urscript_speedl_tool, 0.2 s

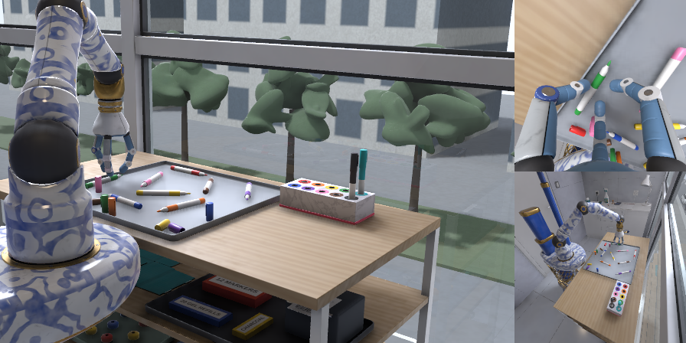R -363 403 1533, 0 100 0, 86 0 -50, 34, tips 0 -25 146, 21 12 146, -22 12 146. Base. Camera 1222, 1 25 97, 100 -2 0

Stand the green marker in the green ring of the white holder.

speedl(in_tool([0.000, -0.002, 0.023, 0.00, 0.00, 0.00]), a=5)
rq_move(194)
set_thumb([0.000, 0.000, 0.000])
set_index([0.000, 0.000, 0.000])
set_middle([0.000, 0.000, 0.000])
set_base([0.000, 0.000, 0.00])
